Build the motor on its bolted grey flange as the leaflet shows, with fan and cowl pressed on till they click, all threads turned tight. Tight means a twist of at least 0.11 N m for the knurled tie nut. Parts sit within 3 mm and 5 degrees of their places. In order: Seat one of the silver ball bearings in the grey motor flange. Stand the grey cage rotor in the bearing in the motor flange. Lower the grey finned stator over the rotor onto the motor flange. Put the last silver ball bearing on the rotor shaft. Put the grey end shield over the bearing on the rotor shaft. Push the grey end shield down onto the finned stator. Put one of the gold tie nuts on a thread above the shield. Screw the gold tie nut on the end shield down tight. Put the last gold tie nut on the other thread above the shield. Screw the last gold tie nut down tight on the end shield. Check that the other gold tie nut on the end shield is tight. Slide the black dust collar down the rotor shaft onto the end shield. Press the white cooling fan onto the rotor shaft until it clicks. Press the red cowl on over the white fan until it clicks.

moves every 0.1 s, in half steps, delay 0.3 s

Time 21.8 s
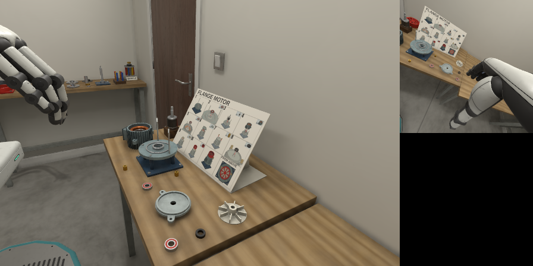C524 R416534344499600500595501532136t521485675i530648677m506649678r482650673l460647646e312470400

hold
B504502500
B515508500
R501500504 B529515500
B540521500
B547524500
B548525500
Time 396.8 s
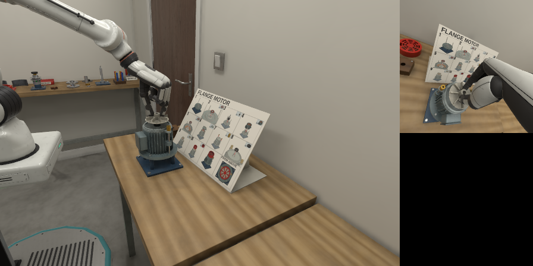C524 R460570457499600500600501509007t521546678i522585680m509564589r486561580l469560572e333469430

R499508498
R499508498
R499508498
R499508498
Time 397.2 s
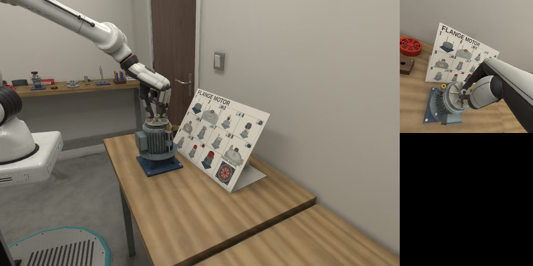C524 R460572457499600500600501509007t521546678i522585680m509564589r486561580l469560572e333469430

R499512498
R500514500500500500500
R500500500
hold
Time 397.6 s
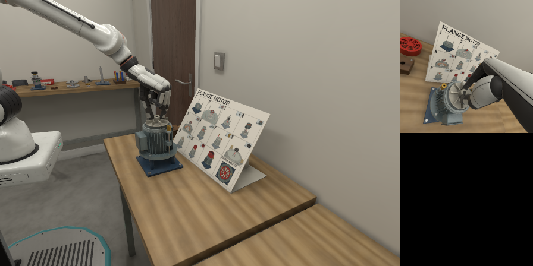C524 R460573457500600500600500509007t521546678i522585680m509564589r486561580l469560572e334469430

R499500498
R499500498
hold
hold
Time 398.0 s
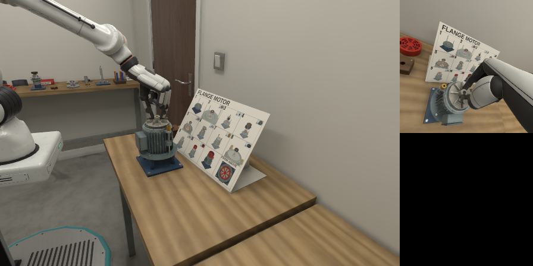C524 R460573457500600500600500509007t521546678i522585680m509564589r486561580l469560572e334469430

Rt503528491i504474491
R499502498
R499504498t503529491i505473491
R499506498
R499508498
R498510501
R498512501
hold
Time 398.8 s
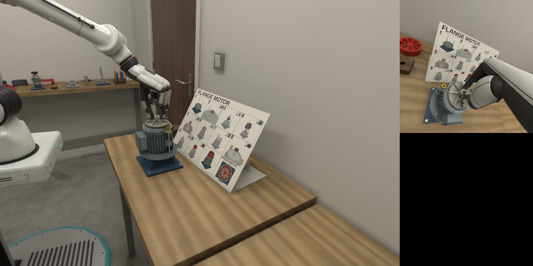C524 R460573457500600501600500509007t521546678i522585680m509564589r486561580l469560572e334469430

R499514498
R499516498
R498518501
R498520501
R497522499i503472490
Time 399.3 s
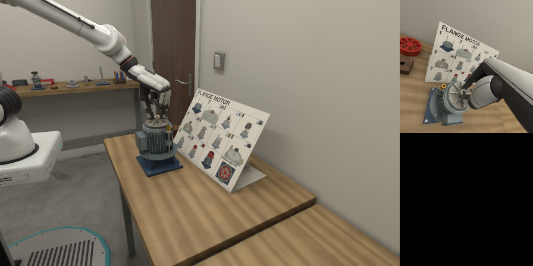C524 R460573457500600501600500509007t521546678i524585680m509564589r486561580l469560572e334469430

R497524499
hold
R499526498
R499528498
R497530497
